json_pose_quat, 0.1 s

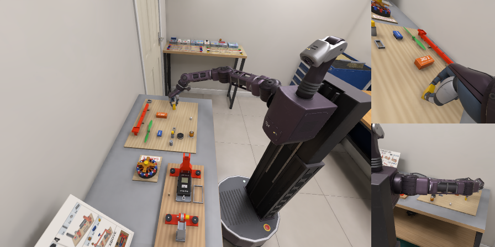R 503 -508 901, -1 19 -98, 99 12 1, 8, tips 13 24 105, 13 52 106, 5 37 55, -8 34 50, -17 33 45. Base. Camera 641 480 1614, -17 -73 -66, -98 19 4
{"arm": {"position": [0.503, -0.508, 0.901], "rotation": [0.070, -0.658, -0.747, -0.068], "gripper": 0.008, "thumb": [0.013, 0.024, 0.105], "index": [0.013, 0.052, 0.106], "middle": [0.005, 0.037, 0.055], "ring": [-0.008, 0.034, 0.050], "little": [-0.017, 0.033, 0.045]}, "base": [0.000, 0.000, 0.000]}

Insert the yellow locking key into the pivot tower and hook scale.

{"arm": {"position": [0.512, -0.498, 0.921], "rotation": [0.078, -0.669, -0.737, -0.053], "gripper": 0.000, "thumb": [0.013, 0.034, 0.102], "index": [0.015, 0.043, 0.103], "middle": [0.005, 0.037, 0.053], "ring": [-0.008, 0.035, 0.048], "little": [-0.017, 0.034, 0.044]}}
